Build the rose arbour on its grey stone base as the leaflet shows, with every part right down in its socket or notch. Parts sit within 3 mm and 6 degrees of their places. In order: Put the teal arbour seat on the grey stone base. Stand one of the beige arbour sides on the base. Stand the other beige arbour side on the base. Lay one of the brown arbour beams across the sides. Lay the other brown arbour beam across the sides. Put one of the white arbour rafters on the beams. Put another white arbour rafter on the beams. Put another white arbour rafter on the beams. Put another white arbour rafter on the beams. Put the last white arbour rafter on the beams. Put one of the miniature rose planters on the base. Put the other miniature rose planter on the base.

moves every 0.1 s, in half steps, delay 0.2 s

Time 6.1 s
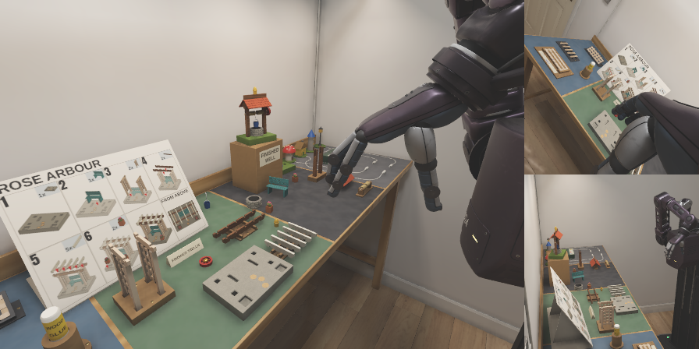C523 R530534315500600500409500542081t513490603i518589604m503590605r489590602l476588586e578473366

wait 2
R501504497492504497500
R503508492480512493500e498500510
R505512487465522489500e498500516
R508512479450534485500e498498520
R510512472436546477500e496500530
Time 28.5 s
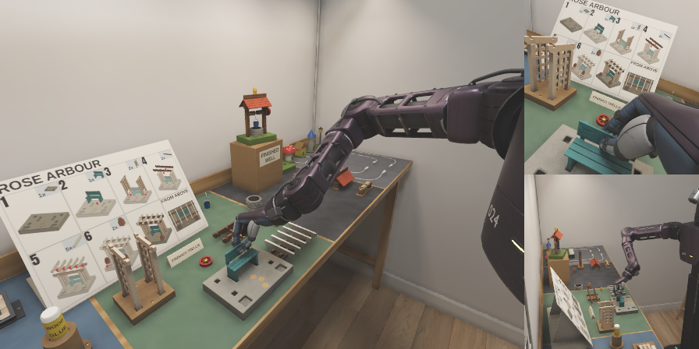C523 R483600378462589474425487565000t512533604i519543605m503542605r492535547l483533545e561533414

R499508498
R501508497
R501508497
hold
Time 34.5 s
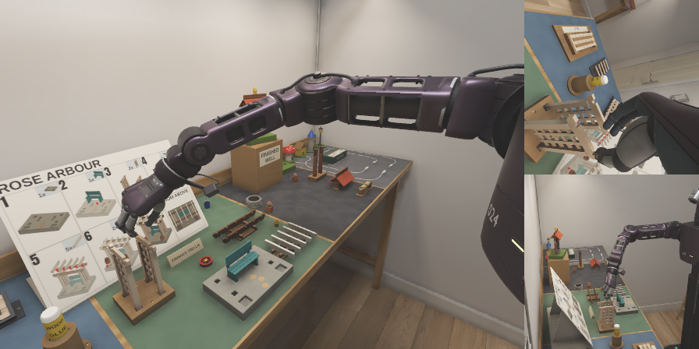C523 R436575365459587529437496422024t512521604i520558605m506557606r492534555l482532550e528517389

R502522499t501506499i500497499m500497499
R502534499500502500500t500501500i500499500m500499500
R502536499t501507499i500497499m500496499
R504534499t501511497i499494499m499494498r499500498l500500498
R503526497t500501500i500499500m500499500r499500500l500501500
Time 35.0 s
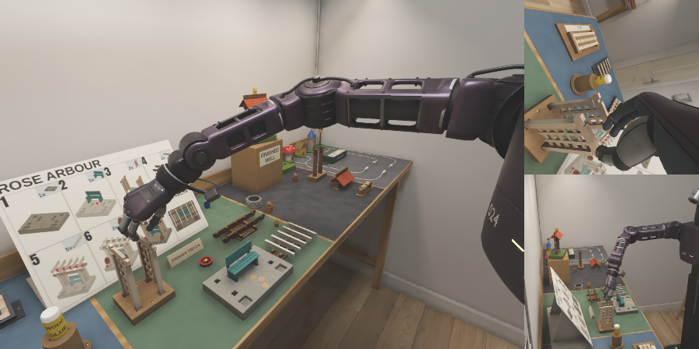C523 R436579365459587529437496422019t513524604i520556605m506555605r492534555l482532550e528521389

R501514497t499495501m500502501r500500501l500500501
Rt499492502
hold
hold
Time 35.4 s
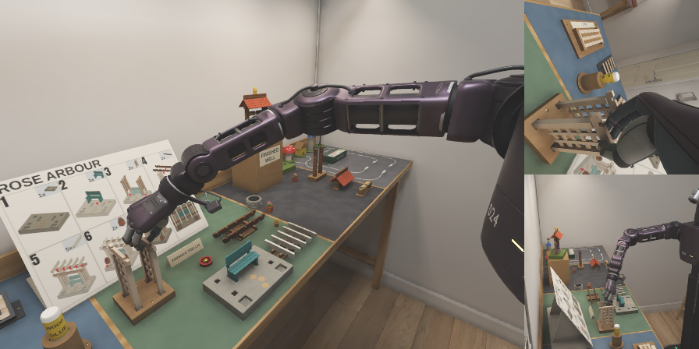C523 R436584365459587529437496423015t513526604i520554605m505554605r492534555l482533550e527523388

Rt500505500i500496500m500495500
hold
Ri500496500m500494500
Rt500504500i500496500m500494500
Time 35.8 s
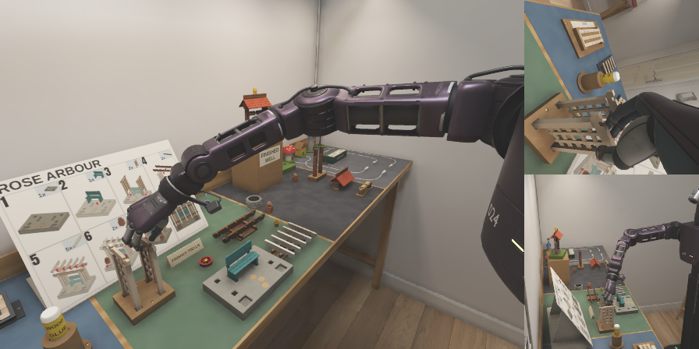C523 R436584365459587529437496423013t513527604i520552605m505552606r492534556l482532550e527523388

Rt500504500i500496500m500494500
Rt500504500i500496500m500494499
Rt500501500i500495500m500499499
Rt500499500i500495500
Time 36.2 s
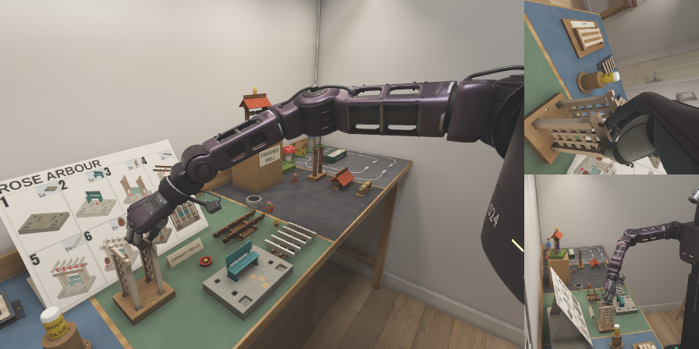C523 R436584365459587529437496423004t513530605i520548605m506546606r492534556l482532550e527523388

Ri500495500
Rt501509498i499498499m499495499r500500499l500500499
Rt502517494i498496497m499492497r500500497l501500498
Rt502522492i498494496m499491496
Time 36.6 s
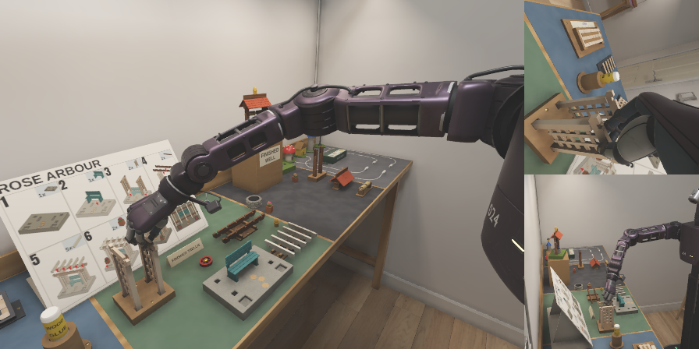C523 R436584365459587529437496423004t513529605i520544606m505545605r492534555l482532550e527523388

R501494497t502519492i498492496l501500498
R503484497m500490495r500500498l501500498
R501474497t502518493r500500498
R501466497r500500498l500500498
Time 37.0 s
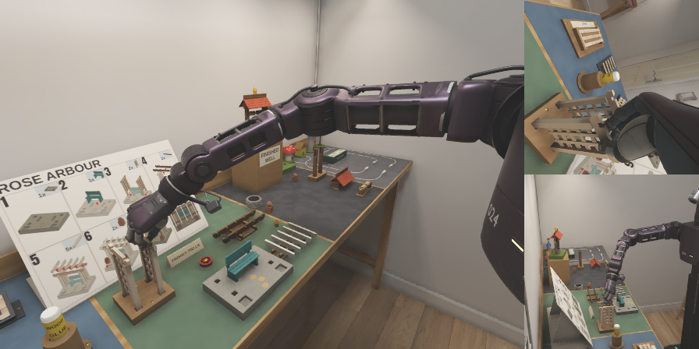C523 R436583365459587529437496423001t513532604i520545605m505545605r492534553l483532548e528523388

R502466495
R502470495r500500498l500500498
R501478497
hold
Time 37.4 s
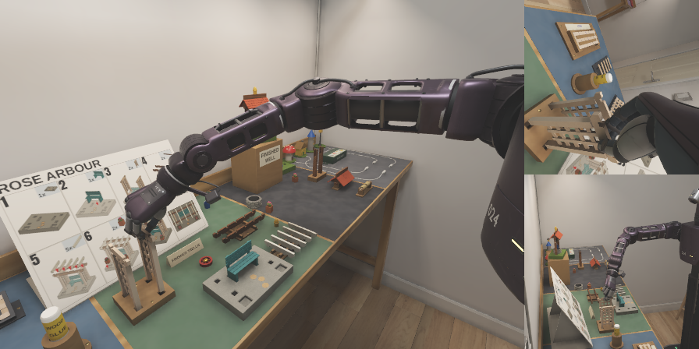C523 R436577365459587529437496423001t514531604i520545605m507544605r492534550l483532546e528519389

Rr499501498l500501499
hold
hold
Ri498493497m497492496l501499501
hold
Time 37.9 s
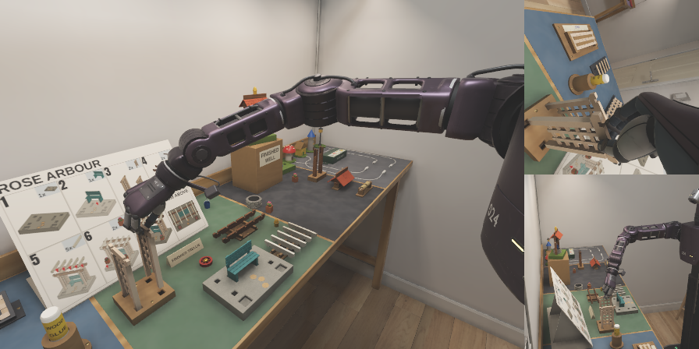C523 R436576365459587529437496423001t514531604i520545605m507544605r491535548l482533544e528519390

hold
Ri499492497
hold
Rt500517493
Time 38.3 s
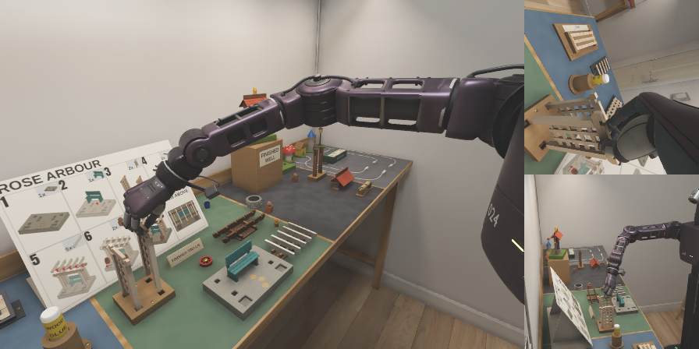C523 R436576365459587529437496423001t513532604i519546605m505545605r491535548l483532545e528519390

hold
hold
hold
R505482496e500480500
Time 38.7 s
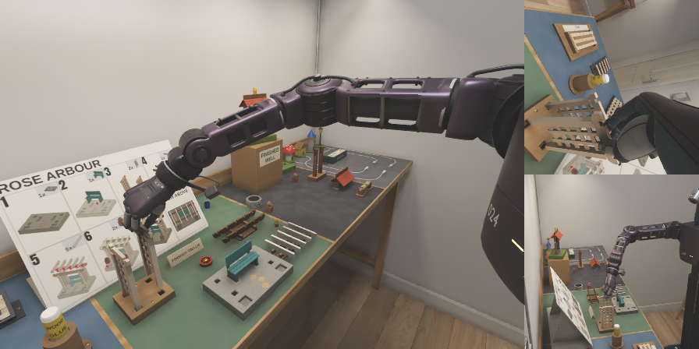C523 R436576365459587529437496423001t513532604i520546605m505545605r491535548l483532545e528519390

R511466494
R526456491
R549460487502498499500
R577468484503494501500
R597478481503492501500
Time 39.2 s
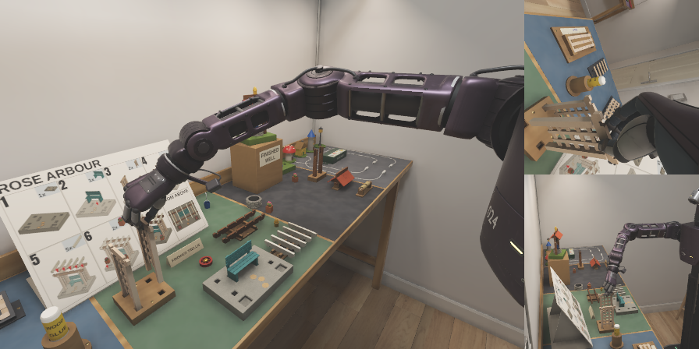C523 R439570364459587529437496423001t513532604i520546605m505545606r491535548l483532545e531511392

R611492478502492499500
R614504479502492499500
R610516487502494499500
R601524498502494499500
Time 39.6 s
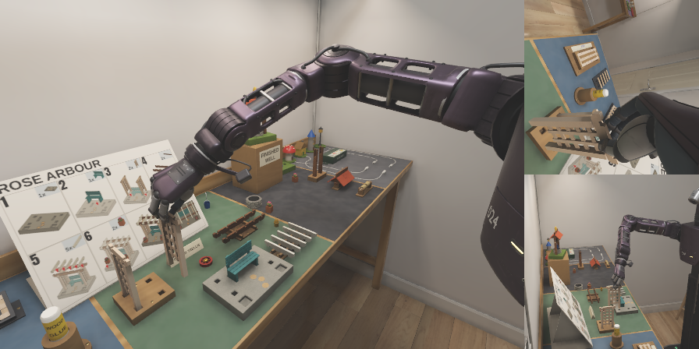C523 R457567361457586529441497420001t513532604i520546605m505545606r491535548l483532545e542505402

R580536506
R556546508
R529546505
R511538500
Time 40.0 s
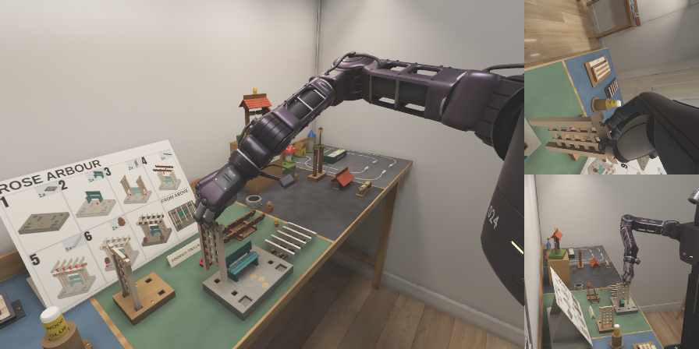C523 R474572361456585528443498418001t513532604i520546605m505545606r491535548l483532545e552511411

R501520497
hold
R501500497
hold
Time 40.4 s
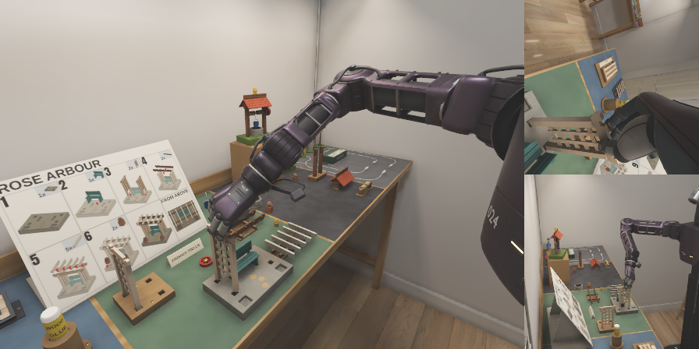C523 R477578362457586528443498418001t513532604i520546605m505545606r491535548l483532545e553515411

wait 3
R499500498
R499502498
R499506498
R501510497
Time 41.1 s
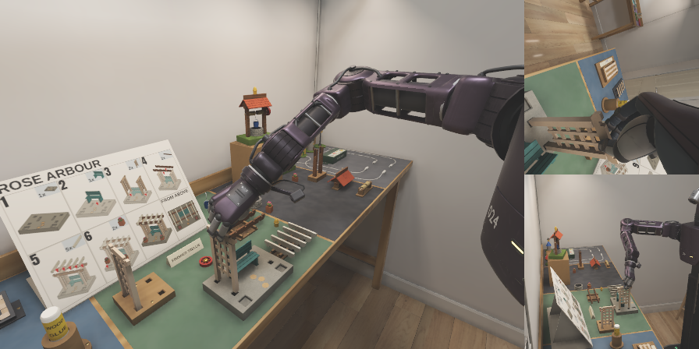C523 R477579362457586528443498418001t513532604i520546605m505545606r491535548l483532545e553515411

R501510497
R501510497
R501498497
hold
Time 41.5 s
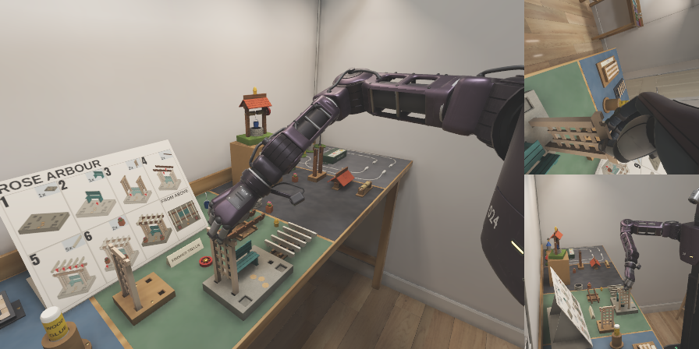C523 R477580362456586528443498418001t513532604i520546605m505545605r491535548l483532545e553517411

hold
R499500498
hold
hold
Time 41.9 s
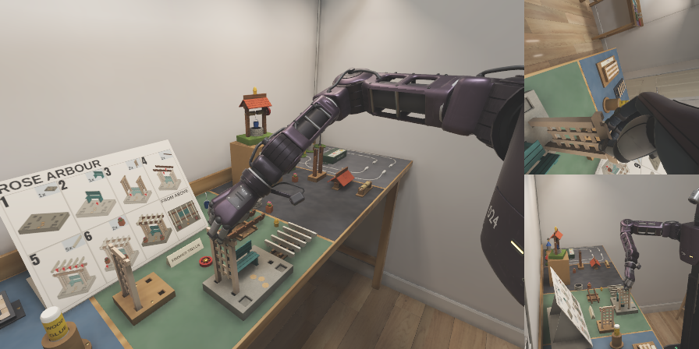C523 R477580362457586528443498418001t513532604i520546605m505545606r491535548l483532545e553516411

hold
R501498497
R501494497
hold
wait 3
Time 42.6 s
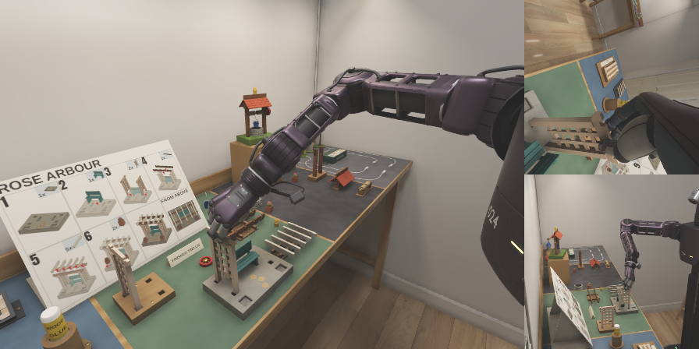C523 R477579362457586528443498418001t513532604i520546605m505545606r491535548l483532545e553516411

R499498498501500502500
R499500498499502504500
R501504497
R501508497
R501510497
R499510498
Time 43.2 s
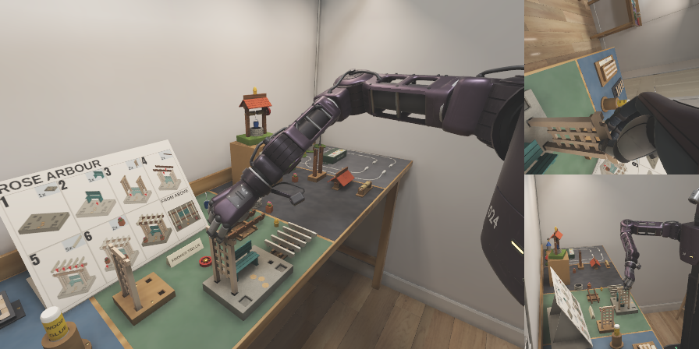C523 R476580362455585528442497418001t513532604i520546605m505545606r491535548l483532545e553518412

R501510497
R501510497
R501510497
R501510497
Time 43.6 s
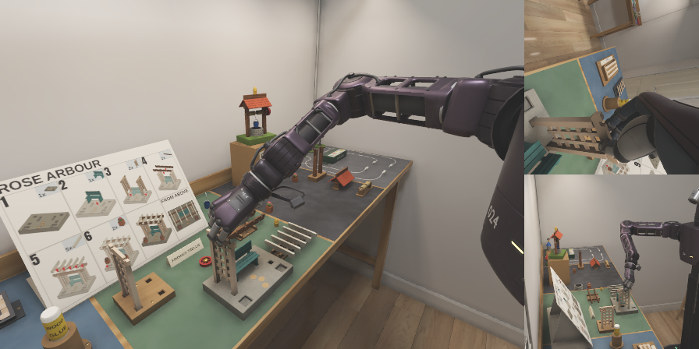C523 R476582362455585528443497418001t513532604i520546605m505545606r491535548l483532545e553519412

R501510497
R501510497
hold
R501504497
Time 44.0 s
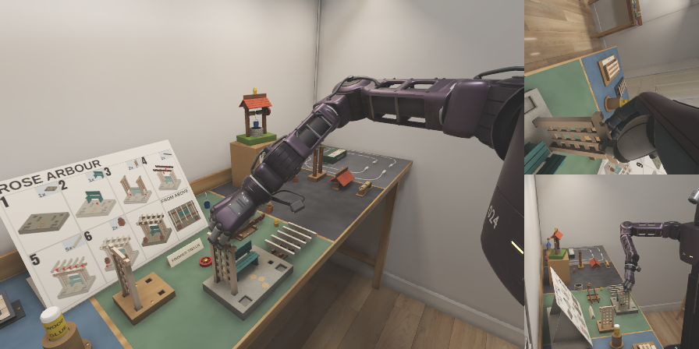C523 R476584362455585528443497418001t513532604i520546605m505545606r491535548l483532545e553521412

R501498497
hold
hold
R499500498
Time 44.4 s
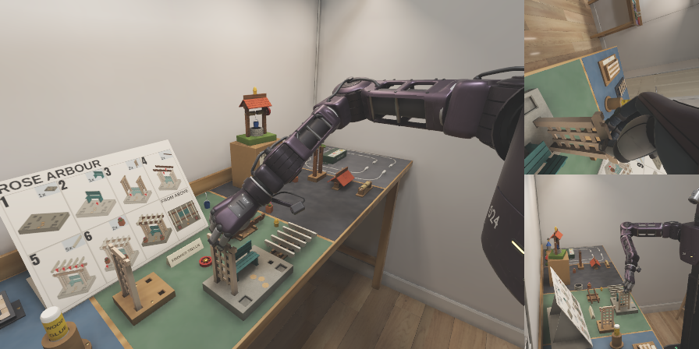C523 R476584362455585528443497418001t513532604i520546605m505545606r491535548l483532545e553521412

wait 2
Rt500509497i499496499m500496498
Rt501500500i500499500m500499500
Rt500498500i500502500m500502500
Rt500496500i500504500m500504500
Rt500493499i500508499m500510499r500500501l500500501
Rt500493500i500507500r500498503l500500503
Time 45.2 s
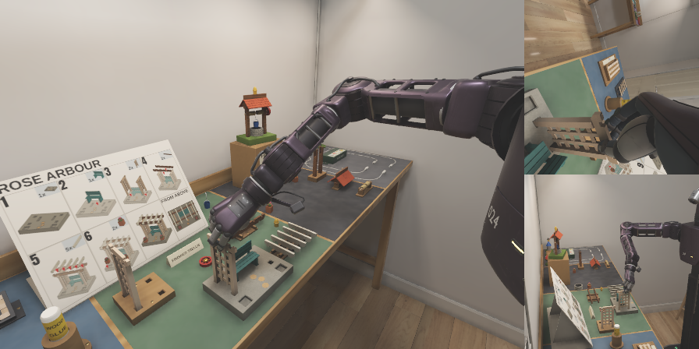C523 R476584362455585528443497418005t513530605i520547606m505546606r491535548l483532545e553521412

Rt500496500m500505500r500499505l500500502
Rt500499500
Rt500501500l500500502
Rr500500502
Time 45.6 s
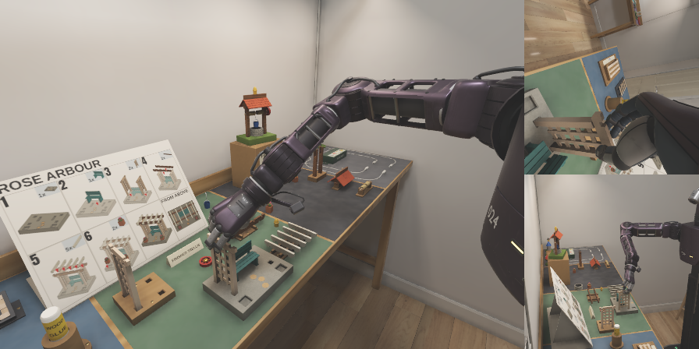C523 R476584362455585528442497418019t513523604i520554605m505555605r492533552l482532547e553521412

hold
Rr500500502l500500501
hold
Rl500501501
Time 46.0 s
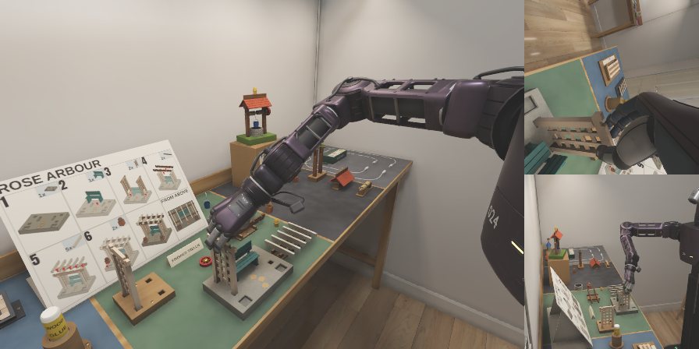C523 R476584362455585528443497418018t513524604i520555605m505554606r492533554l482532549e553521412

hold
hold
R501480497t500497500i500503500m500503500
R499462498
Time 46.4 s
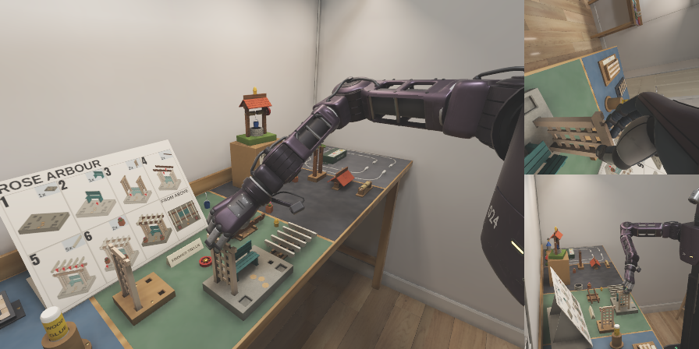C523 R476584362455585528443497418018t513524604i520555605m505554606r491534555l482533550e553521412

R488446496i500502500
R472444493
R443450488499502498500
R418460484499504498500
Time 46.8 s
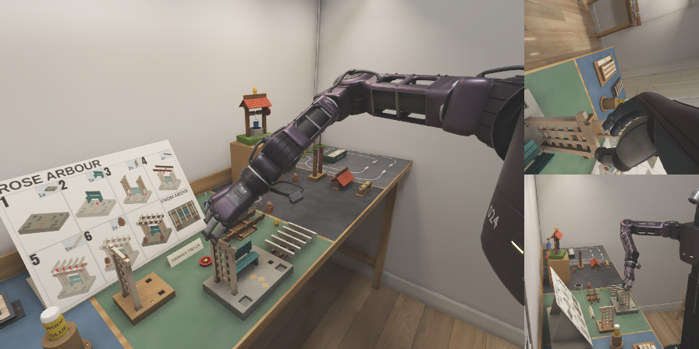C523 R474576362455585528443497418023t513522604i520557605m505557606r491534555l482533550e552515411

R399470483499506498500
R390476481499506498500
R387486480497506499500e422482422
R387492480498506501500
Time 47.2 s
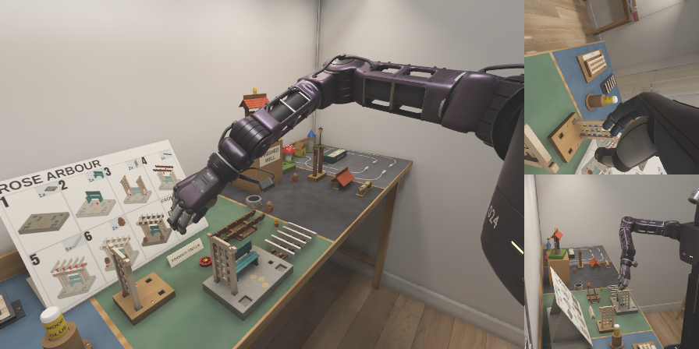C523 R457570360458586529440497420023t513522604i520557605m505557606r491534555l482533550e539508401

R390502481
R397510483500504500500
R419524486
R445536488500502500500
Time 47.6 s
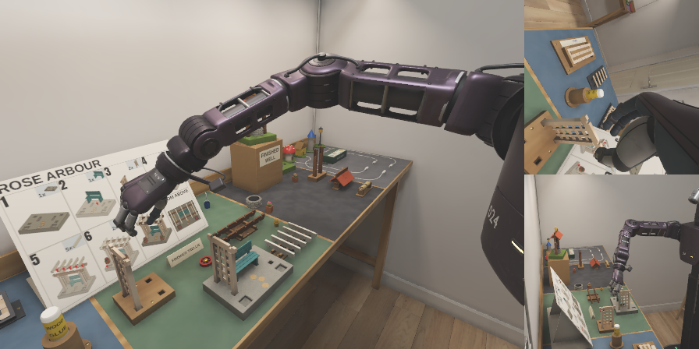C523 R436570356459587529438497422023t513521604i520557605m505557606r491534555l482533550e526512385

R472540493
R490536497
R500522500
R502510499
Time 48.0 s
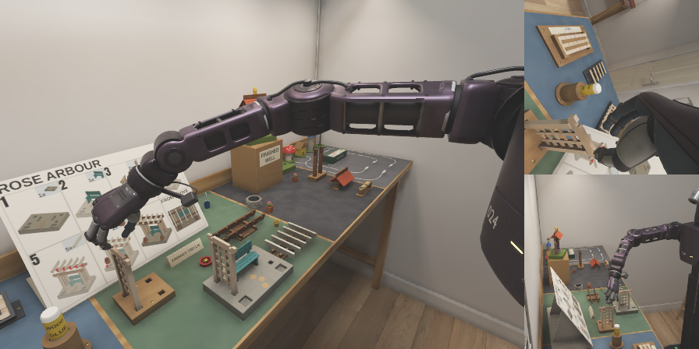C523 R428576355460587529437497423023t513521604i520557605m505557606r491534555l482533550e521522377

hold
hold
hold
R501512497t500504499i500498499m500498499
R501526497t501509498i499496499m500495498r500500499l501500499
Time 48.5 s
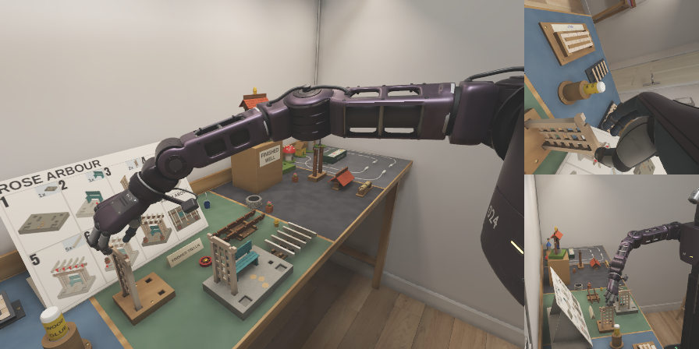C523 R428578355459587529437497423023t513521604i520557605m505557606r491534555l482533550e521523377

R501534497t500503500i500498500m500498500r501500500l501500500
R502530495498502501500t501507498i499497499m500497499r500500498l500500499
R502518495t501511497i499494499m500495499r500500497l500500498
Rt500496501i500501500m500501500r500500501l500500501
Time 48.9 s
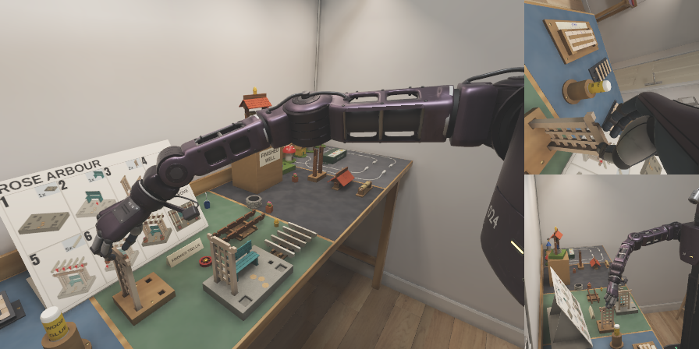C523 R428583355460587529437496423015t513527603i520554605m505554605r492534555l482533549e521526376

Rt499493502i501503501r500500502
Rr500500502
Rm500502501
hold
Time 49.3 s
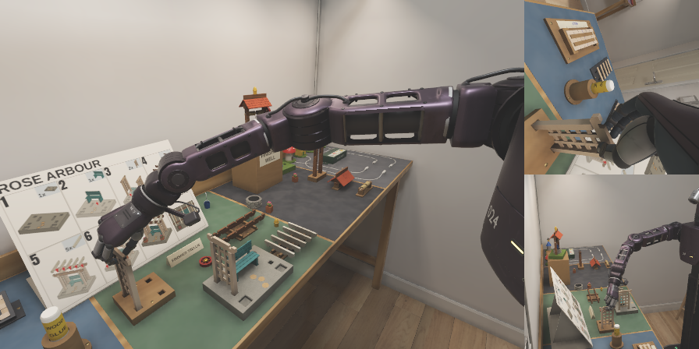C523 R428584355460587529436496423017t513525604i520555605m505555605r492534555l482533550e521527376

hold
Rt500501500i500499500m500499500
Rt500505500i500496500m500495500
hold
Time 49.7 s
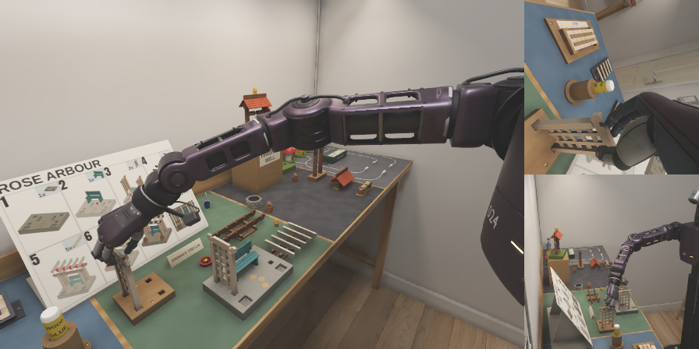C523 R428584355460587529436496423019t513524604i520555605m505555605r492534555l482533550e521527376

Rt500505500i500495500m500495500
Rt500504500i500495500m500495500
Rt500504500i500495500m500495500
Rt500504500i500495500m500495500
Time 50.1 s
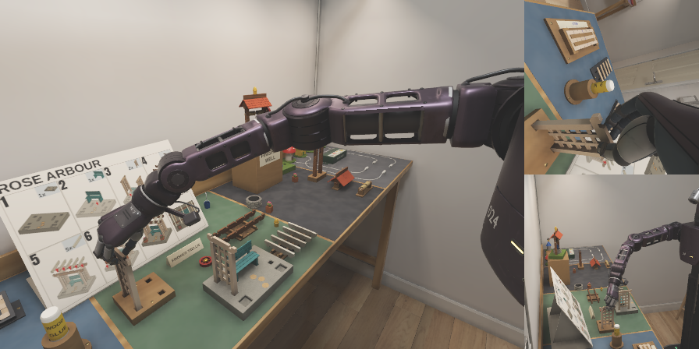C523 R428584355460587529436496423008t513529604i520550605m505550605r492534555l482533550e521527376

Rt500504500i500495500m500495500
Rt500501500i500497500m500499500
Rt501508497i499497499m500497498r500500499l500500499
Rt502515494i498495497m500494496r500500498l500500498
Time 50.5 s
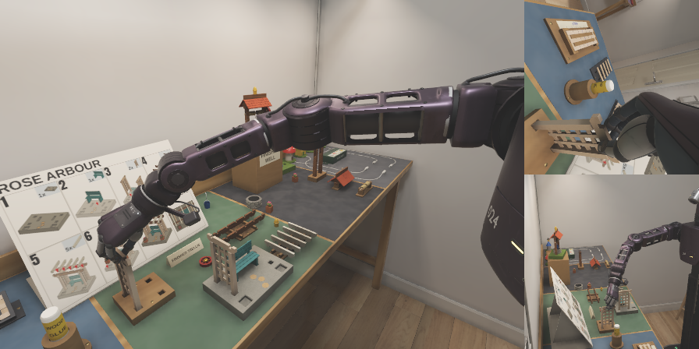C523 R428584355459587529436496423003t513530605i521546606m505546606r492534555l482533550e521527376

Rt502520492i498493496m499492495r500500497
Rt502518492i498492496l501500498
R501492497t502517493i498491497m499491496r500500498l501500498
R501484497r500500498
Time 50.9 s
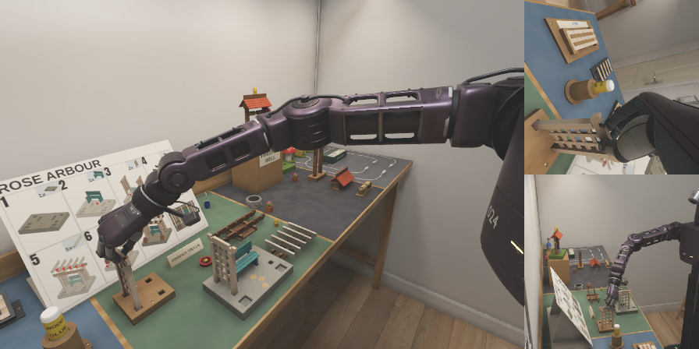C523 R428584355460587529436496423001t513532604i520546605m505546605r492534553l482533548e521527376

R501472497r500500498l500500498
R501466497
R501464497m499491495r500500498l500500498e499470503
R502470499e499476503
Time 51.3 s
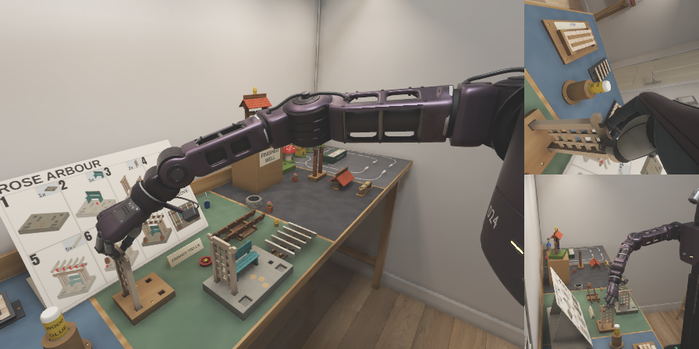C523 R428580355459587529436496423001t513532604i520546606m505546606r492533551l482533546e521524377

R501480497
Ri498491496r500501498l500501498
R501496497
hold
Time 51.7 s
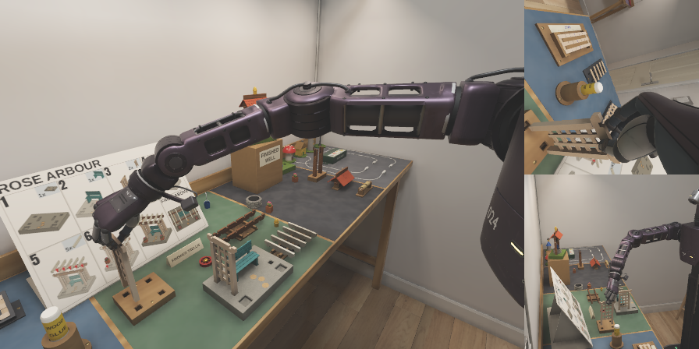C523 R428576355459587529436496423001t513532604i520546606m505546605r492534549l482533545e521521377

hold
Rr499501499l501499502
hold
hold
Rl501499501
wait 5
R506482500
R515464507
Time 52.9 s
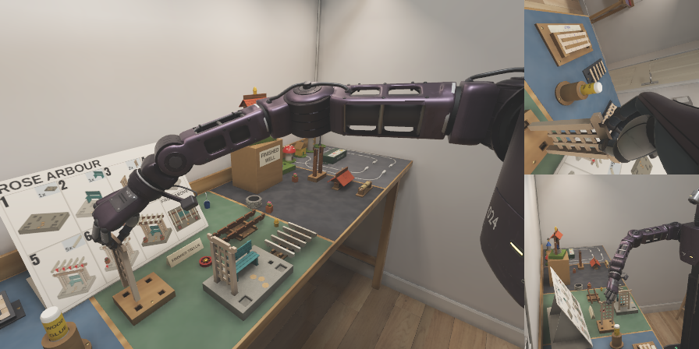C523 R428576355460587529436496423001t513532604i521546605m505546605r491535547l483532545e521521378

R535450526
R558452543502498499500
R576458560
R587466567499498498500e573456587
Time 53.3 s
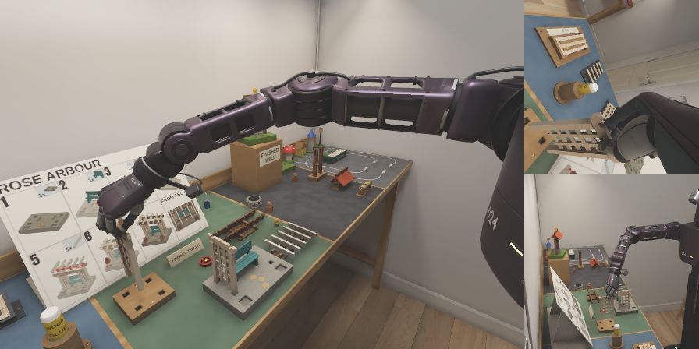C523 R433569360459586529436496423001t513532604i521546605m505546605r491535547l483532545e526514385

R594474569e583462585
R595476566e589468579
R597480566500498500500e593478573
R598482563e598488567
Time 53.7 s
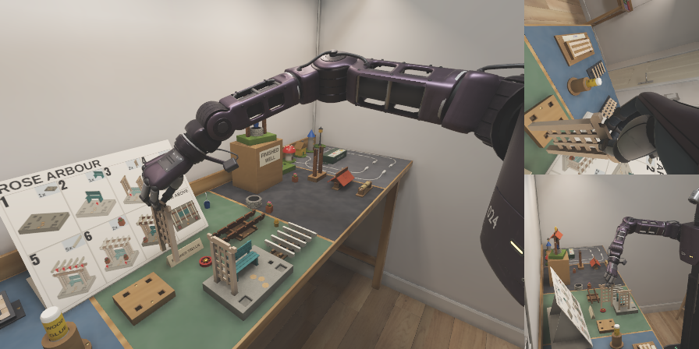C523 R450563373459587529437496422001t513532604i521546605m505546605r491535547l483532545e541506401

R600488562499498498500e602496562
R603490559499498498500e607504556
R605496557e611512550
R605502552499498498500e615518542
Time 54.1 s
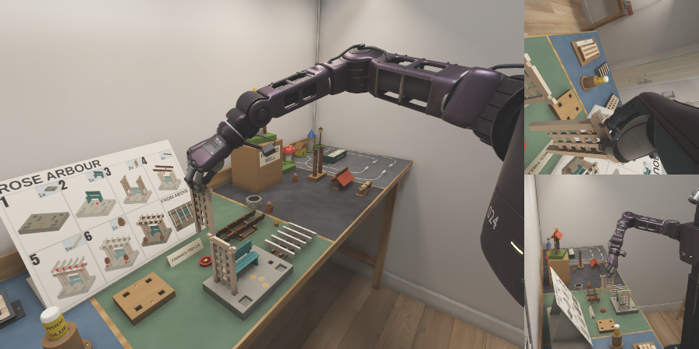C523 R468560385459587528438496422001t513532604i521546605m505546605r491535547l483532545e560505413

R603512540499498498500e607522532
R596522521
R580536493499498498500
R561550468499498498500
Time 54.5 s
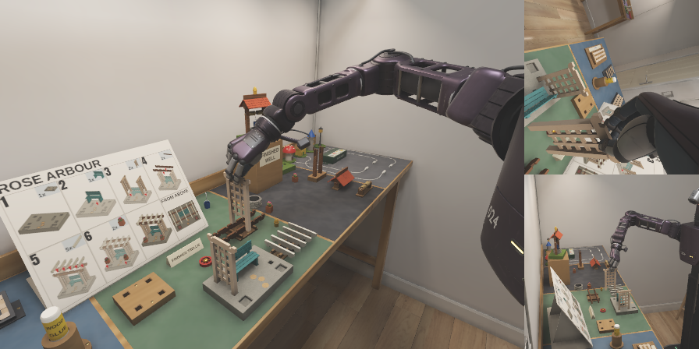C523 R488562393458587527439495421001t513532604i521546605m505546605r491535547l483532545e580508420

R538562457
R520566461
R508556474
R502542487
